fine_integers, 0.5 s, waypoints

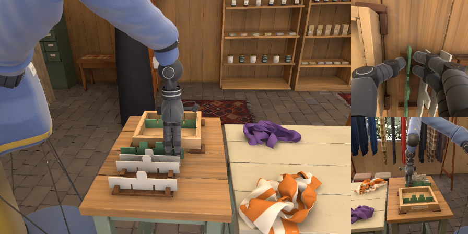R 512 -502 53, -3 -9 -100, -55 -83 9, 13, tips 0 -19 176, 15 17 178, -15 17 178. Camera 159 -1190 549, 42 80 -44, 88 -48 -3
51229,-50193,5272,29208,-8795,-80,1303,0,-1860,17617,1517,1691,17798,-1517,1696,17792

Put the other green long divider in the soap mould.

51212,-50180,5296,29210,-8800,-76,0,0,-1157,17617,1517,719,17806,-1517,739,17799
